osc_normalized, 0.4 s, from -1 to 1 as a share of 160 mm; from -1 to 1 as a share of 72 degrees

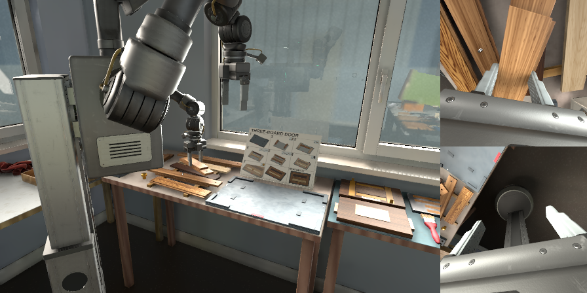R 379 -79 476, 0 0 -100, 0 -100 0, 110. L 428 433 94, -1 -1 -100, 98 18 -2, 52. Base. Camera 1 -796 593, 40 86 -30, 91 -42 0

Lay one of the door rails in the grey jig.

[0.000, 0.000, 0.000, 0.000, 0.000, 0.000, -1.00, 0.157, -0.358, 0.000, -0.006, 0.000, -0.230, 0.24, 0.000, 0.000, 0.000]
